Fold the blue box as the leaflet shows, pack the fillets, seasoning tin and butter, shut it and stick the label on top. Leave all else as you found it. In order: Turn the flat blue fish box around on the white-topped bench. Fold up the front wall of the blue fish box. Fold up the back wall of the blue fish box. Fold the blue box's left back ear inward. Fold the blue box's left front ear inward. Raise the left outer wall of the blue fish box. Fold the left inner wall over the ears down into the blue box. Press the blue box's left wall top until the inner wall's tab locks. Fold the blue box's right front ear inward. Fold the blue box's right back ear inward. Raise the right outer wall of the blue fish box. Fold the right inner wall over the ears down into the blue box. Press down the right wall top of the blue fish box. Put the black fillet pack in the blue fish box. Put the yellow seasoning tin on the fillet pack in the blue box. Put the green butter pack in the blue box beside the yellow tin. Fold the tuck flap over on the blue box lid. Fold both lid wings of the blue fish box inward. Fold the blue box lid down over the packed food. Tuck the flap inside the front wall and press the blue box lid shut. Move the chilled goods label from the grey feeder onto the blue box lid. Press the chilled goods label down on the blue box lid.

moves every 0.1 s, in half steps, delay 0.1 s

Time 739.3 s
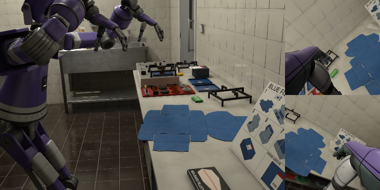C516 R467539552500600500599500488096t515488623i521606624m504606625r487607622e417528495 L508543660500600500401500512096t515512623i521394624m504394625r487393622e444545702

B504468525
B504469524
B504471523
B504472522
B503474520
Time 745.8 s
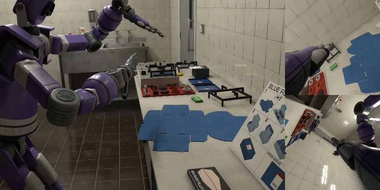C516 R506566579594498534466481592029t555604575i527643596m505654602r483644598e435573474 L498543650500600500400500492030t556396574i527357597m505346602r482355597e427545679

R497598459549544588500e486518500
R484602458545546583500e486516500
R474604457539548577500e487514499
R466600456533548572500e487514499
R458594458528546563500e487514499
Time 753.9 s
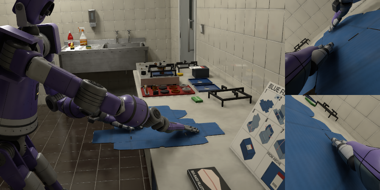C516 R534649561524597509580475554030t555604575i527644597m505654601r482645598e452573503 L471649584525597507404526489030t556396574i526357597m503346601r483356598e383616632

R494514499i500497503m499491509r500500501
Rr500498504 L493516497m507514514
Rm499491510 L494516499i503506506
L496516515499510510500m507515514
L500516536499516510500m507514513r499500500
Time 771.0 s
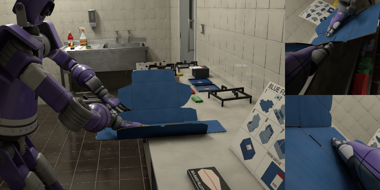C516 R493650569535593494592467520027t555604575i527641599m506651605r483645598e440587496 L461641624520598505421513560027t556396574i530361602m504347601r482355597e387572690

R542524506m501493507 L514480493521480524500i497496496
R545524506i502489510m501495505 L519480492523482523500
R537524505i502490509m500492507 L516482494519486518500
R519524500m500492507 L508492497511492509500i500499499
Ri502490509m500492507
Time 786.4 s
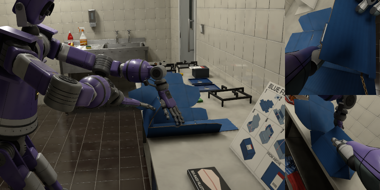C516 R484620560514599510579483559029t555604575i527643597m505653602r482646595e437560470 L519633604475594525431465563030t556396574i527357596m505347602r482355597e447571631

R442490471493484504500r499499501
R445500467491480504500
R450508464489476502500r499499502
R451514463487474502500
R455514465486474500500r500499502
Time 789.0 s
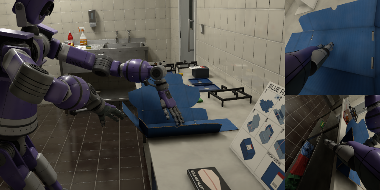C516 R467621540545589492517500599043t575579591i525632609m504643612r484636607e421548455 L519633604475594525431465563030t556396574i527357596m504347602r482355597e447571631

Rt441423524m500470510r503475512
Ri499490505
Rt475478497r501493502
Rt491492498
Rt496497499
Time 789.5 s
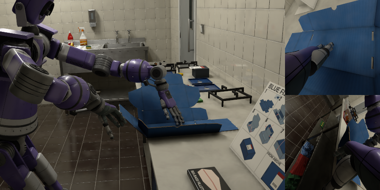C516 R467621540545589492517500599096t518490624i521607624m504607626r487608622e421548455 L519633604475594525431465563030t556396574i527357596m504347602r482355597e447571631

Re491518497
Re482530495
Re481532496
Re481528496
Re482528498
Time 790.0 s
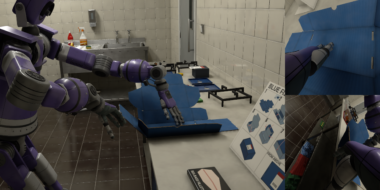C516 R467621540544589492517500599096t515488623i521606624m504607626r488607622e419553454 L519633604475594525431465563030t556396574i527357596m504346602r482355597e447571631

Re482528498
Re481530500
Re481532500
Re482530502
Re481532503
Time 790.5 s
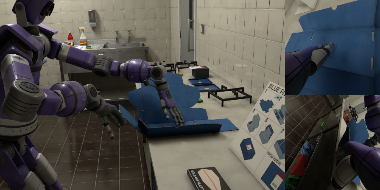C516 R467621540544589492517500599096t515488623i521606624m504607626r488607622e414560454 L519633604475594525431465563030t556396574i527357596m504347602r482355597e447571631

Re479534504
Re480536506
Re478538507
Re476542511
Re474542512
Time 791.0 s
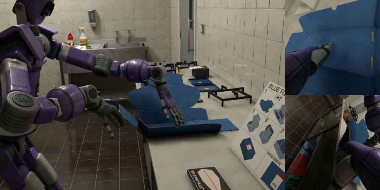C516 R467621540544589492517500599096t515488623i521606624m504607626r488607622e409569455 L519633604475594524431465563030t556396574i527357596m504347602r482355597e447571631

hold
hold
R503500501
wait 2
R506504498501488490500
R509508499504476481500
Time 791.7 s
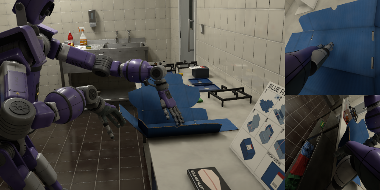C516 R467621540545589492517500599096t515488623i521606624m504607626r488607622e406574457 L519633604475594525431465563030t556396574i527357596m504347602r482355597e447571631

R509510496506470477500
R509510496506470477500
R512512497506468477500
R512512499506470477500
R512510497505472478500
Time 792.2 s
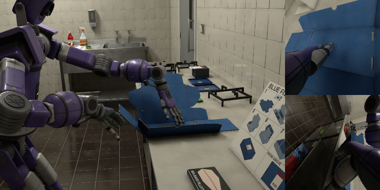C516 R470623540561579509491495599096t515488623i521606624m504607626r488607622e404568453 L519633604475594525431465563030t556396574i527357596m504346602r482355597e447571631

R512510497505472478500 Lm499520517
R514510496505472478500e503498501
R514512496504474481500e491520504
R511510498504472481500
R512510499505470478500
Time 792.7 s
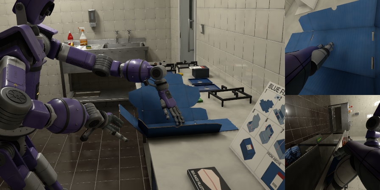C516 R473625539570566528467495594096t515488623i521606624m504607626r488607622e404566452 L519633604475594524431465563029t556396574i527357596m504347602r482355597e447571631

R513508498506470477500 Lm500519517
R513510498508470476500
R516510509506470477500
R518508527505474478500 Lm500519517
R521502546503482483500
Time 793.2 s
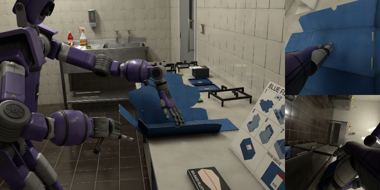C516 R476627540571549551442499582096t515488623i521606624m504607626r488607622e401577457 L519633604475594525431465563030t556396574i527357596m504347602r482355597e447571632

R518498560500490493500
R520492559504494502500
R524484537512492511500
R533482517522488519500e535520532
R537478509526488521500 Lm500519517
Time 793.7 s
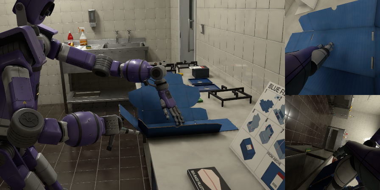C516 R481625553566543561433497574096t515488623i521606624m504607626r488607622e409586465 L519633604475594525431465563030t556396574i527357596m504346602r482355597e447571631

R542478508528490520500
R548476511528494520500e535532553
R551482512528494520500e538534564
R547490512528490520500r499500500e544530574
R535496513523488516500t500502501i500495502m500499500r499496500e545520568
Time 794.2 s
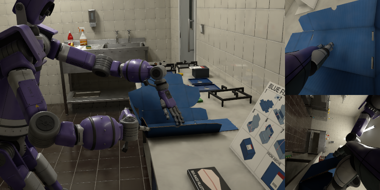C516 R491619556553537576430467564096t515488623i521606624m504607626r488607622e419592478 L519633604475594525431465563030t556396574i527357596m505347602r482355597e447571631

R523496513518488512500t500507502i500493502m500497500r499499500e535512553 Lm499519516
R515498512511492509500t500508502i500492502r500499500e525506538
R512498511510494508500t500508502m500497500r500499500
R512498511507496507500t500506502i500496501m500497500
R511498509507498507500t500505501i500497500m500497500
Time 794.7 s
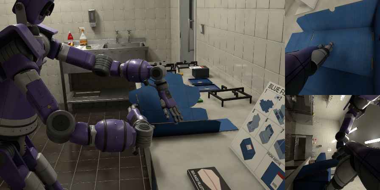C516 R496617558542529586430451551092t515494625i521598626m504604626r488605621e427595490 L519633604475594525431465563029t556396574i527357596m504347602r482355597e447571631

R510498508506500508500r500499500
R510498508504500509500r500499500
R512498507504500509500m500499500 Lm500518516
R511498509506500508500i500499500r499498500
R511498509506504513500
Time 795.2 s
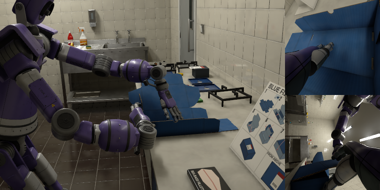C516 R498616560539528588433444548084t516498626i521594626m504601626r488603621e430595494 L519633604475594525431465563029t556396574i527357596m504347602r482355597e447571631

R513496508502510521500t499502500m500499500 Lm500518516
R515496504498516526500i500499500m500498500r500498500
R515496504495520529500 Lm500518516
R513498506494520528500t499502500i500499500
R513500506492520527500i500499500m500499500r499498501
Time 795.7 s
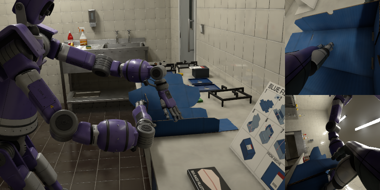C516 R501615562542535584450432554081t516500626i521593626m504599626r488601621e428596493 L519633604475594525431465563030t556396574i527357596m504347602r482355597e447571631

R516500506492520527500t500502500
R516500506489520527500i500499500m500499500
R513502506487516528500m500499500r499499500
R515502504486510526500i500499500m500499500r499500500
R515502504487506523500t500501500m500499500
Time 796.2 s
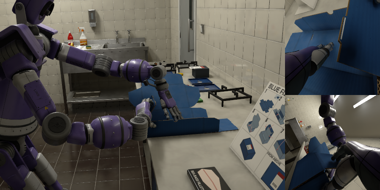C516 R504616562545553572477429566078t515502626i521592626m504598626r488600622e424596487 L519633604475594525431465563030t556396574i527357596m504347602r482355597e447571631

R515502504485504524500r499499500 Lm500517516
R514504503485502524500i500499500m500499500
R514504503484500523500r500499500
R515504504484498523500r500499500
R513504506483496521500
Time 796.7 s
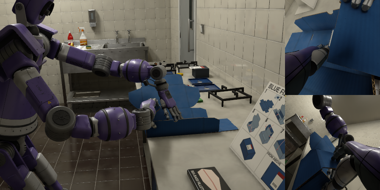C516 R507617563534570563493435576076t515503626i521591626m504598625r488599622e429590485 L519633604474594525431465563030t556396574i527357596m504346602r482355597e447571631

R511506505485496517500r500499500
Rr500499500
Rr500499500
R503504501498500501500m500499500r500499500
Rr500499500
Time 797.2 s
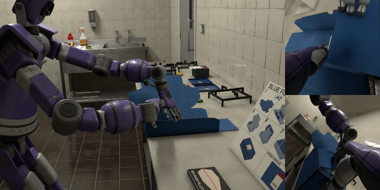C516 R508617563524578557498441581076t515503626i521590626m504598625r488598621e434585485 L519633604475594525431465563030t556396574i527357596m505346602r482355597e447571631

hold
Rr500499500
Rr500498500
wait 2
Rr500498500
Lm499518515
R502504503499500496500i500499500m500498500
R501504509502498484500r500498501
R500504514504496473500t500501500 Lm499518516
R499506517505496471500e486518504
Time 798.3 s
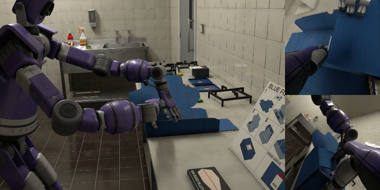C516 R508618563528577557495441581075t515503626i521590626m504597625r488595621e434586486 L519633604475594525431465563030t556396574i527357596m504347602r482355597e447571631

R500506514502498474500 L487508509m500518516
R501504509 L487484509m500519517
Ri500498500 L488456515
L487434528504500507500m502513511
Rm500499500 L488420544496502498500m501495496e491480566
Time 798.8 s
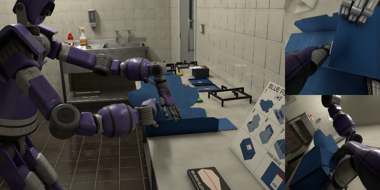C516 R508618566539570560484441579076t515503626i521592626m504596625r488594622e432589486 L518629606471592527432461562022t556396574i527357596m503362615r482355597e447570633

L484422566490504492500m501486489
L473430578488504489500m500485487
L450442574488502489500m500490491
Rt500502500i500497500 L425452557492502491500m500495494
L408462532494500494500
